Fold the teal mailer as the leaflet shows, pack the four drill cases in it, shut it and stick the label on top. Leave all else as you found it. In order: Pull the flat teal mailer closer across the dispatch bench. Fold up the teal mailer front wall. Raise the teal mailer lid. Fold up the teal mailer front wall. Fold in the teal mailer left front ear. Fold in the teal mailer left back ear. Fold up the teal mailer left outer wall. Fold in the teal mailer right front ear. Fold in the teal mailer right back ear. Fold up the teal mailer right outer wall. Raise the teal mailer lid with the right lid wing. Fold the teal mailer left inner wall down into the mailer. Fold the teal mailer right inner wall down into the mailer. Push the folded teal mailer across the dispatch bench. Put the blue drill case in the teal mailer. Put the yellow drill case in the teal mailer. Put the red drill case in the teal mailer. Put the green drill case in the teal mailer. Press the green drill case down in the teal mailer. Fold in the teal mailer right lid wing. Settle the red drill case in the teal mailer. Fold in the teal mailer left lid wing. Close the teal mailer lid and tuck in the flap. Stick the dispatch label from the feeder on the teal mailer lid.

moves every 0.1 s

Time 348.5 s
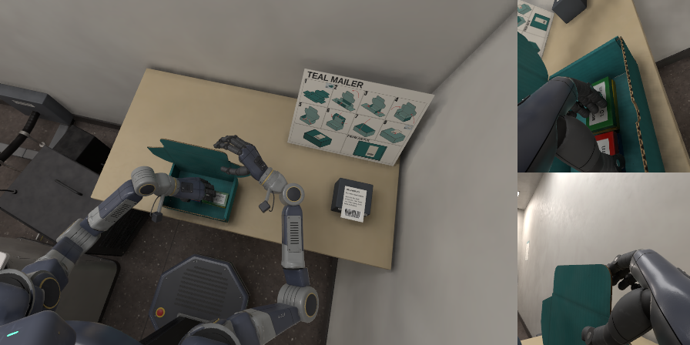C571 R473697331411537525486423562068t515506624i521588625m504588625r487589622l472591609e528717230 L447748310503600501400503494067t515494624i521412626m504412625r487412622l473410609e359727274

hold
Li500500499
R499500500
R499501501 Lm500498502
Lm500497502
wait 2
R500499498508500498500
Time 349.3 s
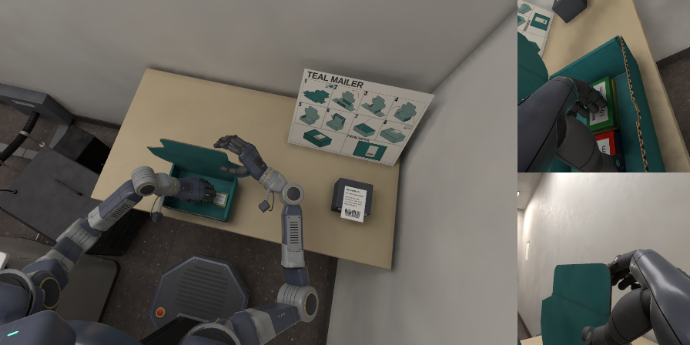C571 R472698332411537525486423562068t515506624i521588625m504588625r487589622l472591609e528717230 L447748310503600501400503494067t515494624i521412625m504412625r487412622l473410609e359727274

R499499497515501496500
R499500496518502496500
R499500496518501496500
R499500497517501496500e492506502
R499500497518501496500 Lm499497502
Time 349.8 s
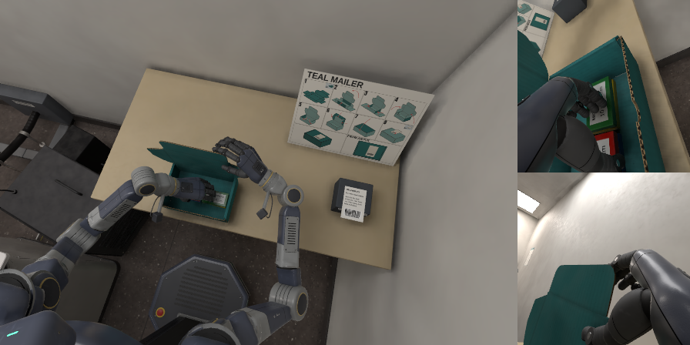C571 R472697330414534539480409535068t515505624i521588625m504588625r487589622l472591609e522722230 L447748310503600501400503494067t515494624i521412625m504412625r487412622l473410609e359727274

R498501495518500496500
R498502494517500496500 Lm499496502
R498502494518500496500t497501500i501499500
R498503494518500496500t495501500e496502503
R498505494518499495500t493501500i501498500
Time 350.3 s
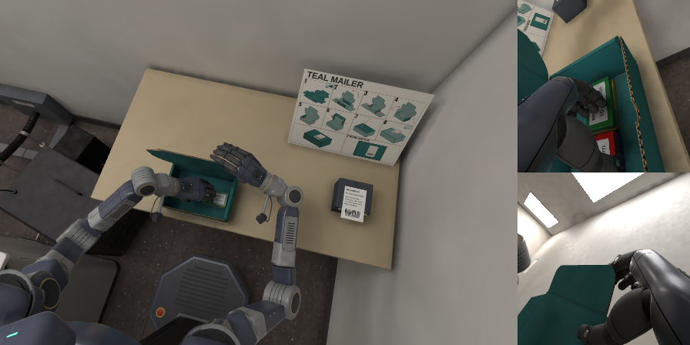C571 R472698327417525549473404503068t521506624i520589625m504588625r487589622l472591609e518725231 L447748310503600501400503494067t515494624i521412625m504412625r487412622l473410609e359727274

R498507494519498495500t490500500
R498508495519498496500t489499499i502497500
R498510496519498496500t488498499
R498512495519498495500t489496499
R498515495518498495500t490494500i502497501
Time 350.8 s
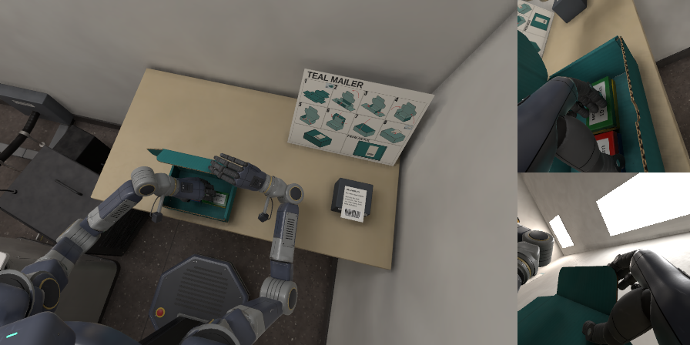C571 R471701324417516553466410473062t517511624i521588625m504588625r487589622l472591609e515726234 L447748310503600501400503494067t515494624i521412625m504412625r487412622l473410609e359727274

R498522497515498495500t491491500e500497507
R499528499511499496500t492489499e500497507
R500530501502499499500t493488499e497500504
R500528504494500501500t494486498e496502501
R500518504t495487498
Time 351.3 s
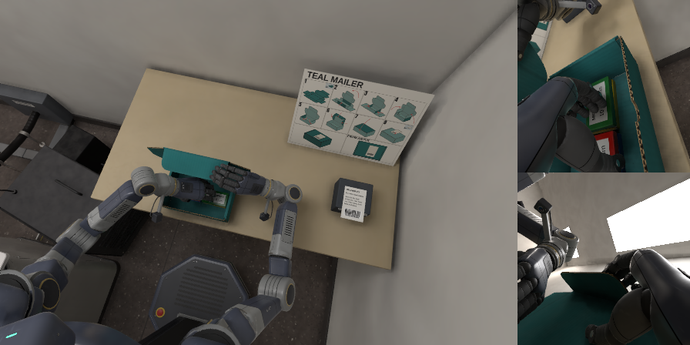C571 R471714323416511554463416460066t511508624i521590626m504588625r487589622l472591609e514726235 L447748310503600501400503494067t515494624i521412625m504412625r487412622l473410609e359727274

R499508502t497490499
R499503501499500499500t503501501i500498500m500499500r500495500l500495500
Rt504511501i499496500m500497500
Rt504517500i499493500m500495500
Rt503514499
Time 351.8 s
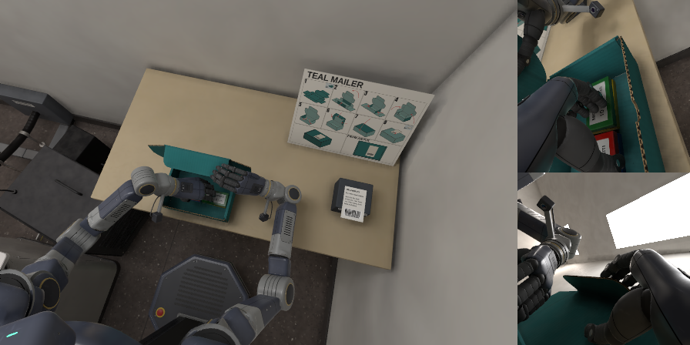C571 R471716323416511554463416461060t514513625i521588625m504587625r487585622l472585609e514726236 L447748310503600501400503494067t515494624i521412625m504412625r487412622l473410609e359727274

Rt501493500i500499500m500501500r500503500l500501501
Ri500501500r500504500l500505500
hold
R500501500
R501500500498500500500t500494500i500503500m500504500r500505500l500504498
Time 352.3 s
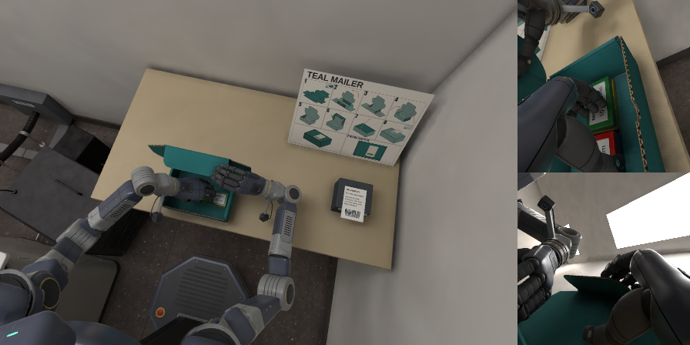C571 R471716323416512553463416461068t515507625i521590625m504589625r487588622l472591609e514726236 L447748310503600501400503494067t515494624i521412625m504412625r487412622l473410609e359727274

R504497499493500503500t500494500i500504500m500506500r500505500l500504498
R511493497489500506500t500495500i500503500m500506500r500504500l500504498
R527491493491500505500t500497500i500501500r500503500l500503499
R541492490494500503500t500499500i500498501m501500500r500499500l500499501e514494494
R547494490496500501500t501505500i500495501m500497500r500495500l500496502e518490496
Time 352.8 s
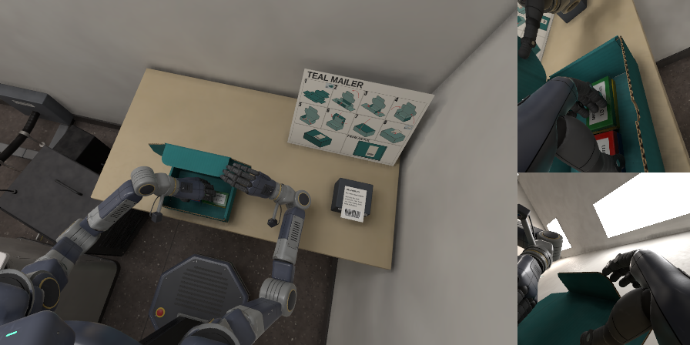C571 R482713321416514552469409474082t515500625i521596625m504596625r487594622l472595607e516726232 L447748310503600501400503494068t515494624i521412625m504411625r487412622l473410609e359727274

R545495491496501500500t501508501i500494501m500496500r500497500l500497501e516490497
R532498496491502499500t501508500i500495500e512493495
R518502501486503498500t500501499m500495500r500498500l500499501e508496492
R510505504484504498500i500498499e506498491
R508505506483504498500t499500500m500498500r500495500l500498500
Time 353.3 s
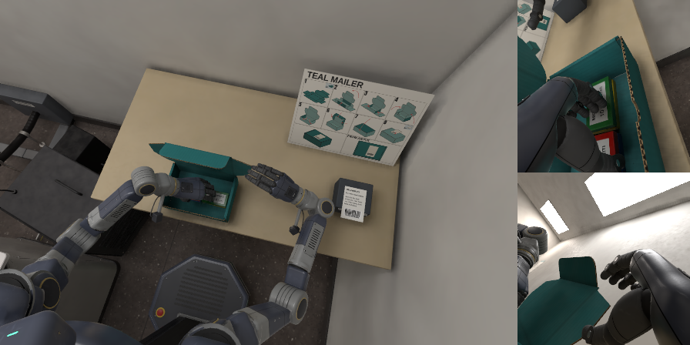C571 R498713320418525552467406494068t515506624i521589626m504589625r487589622l473590609e522722228 L447748310503600501400503494067t515494624i521412625m504412625r487412622l473410609e359727274

R507505506483504498500t500508500i500496500m500498500
R506506506484505498500t500505500i500494500m500495500r500495500l500495500
R506506506484505497500i500494500
R506505506484504497500t500503500i500495500m500495500r500495500l499495500
R506505506484504498500i500496500m500495500r500496500
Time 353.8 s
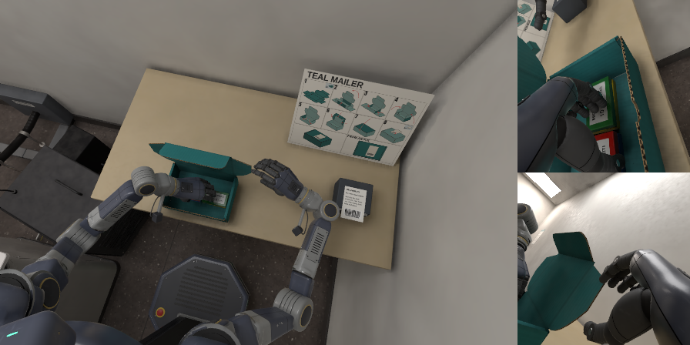C571 R502717323424545547464411527056t515512624i521582625m504584625r487582622l473583609e526721224 L447748310503600501400503494067t515494624i521412625m504412625r487412622l473410609e359727274

R506506506483504498500t500504500i500495500m500495500r500495500l500495500e511492495
R506506506483504497500t500504500i500496500m500495500r500496500e513490496
R506505507484505497500t500501500i500499500m500499500r500495500l500496500e511490498
R504506508484505498500t500506500i500497500m500498500r500496500l500497500e510489500
R499506508485504498500t500504500i500495500m500495500r500497500l500497500
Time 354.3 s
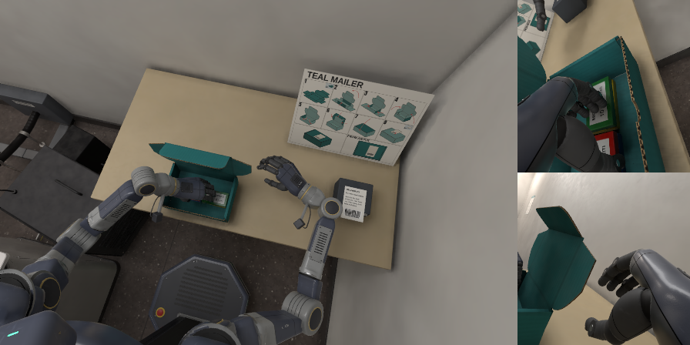C571 R505721326429562535464426557045t515517625i521577625m504578625r487575622l473577609e532716223 L447748310503600501400503494067t515494624i521412625m504412625r487412622l473410609e359727274

R485504510489503498500t500504500r500498500
R472503510494501499500i500499500m500499500
R476502495t500507499i500497500m500499500
R488500479t500501500i501500500m500499500e496509478
R491499472t500499500m500498500e496509472 Lm499496501
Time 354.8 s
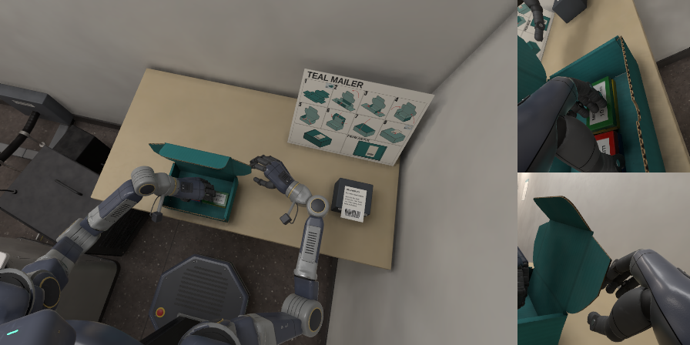C571 R496723325431566530464434566034t515524624i521572625m504574625r487573622l473575609e531717220 L447748310503600501400503494067t515494624i521412625m504412625r487412622l473410609e359727274

R488499472500500500500i500501500
R482498477
R477499481 Lm500495502
R472500487
R470499493e493506494
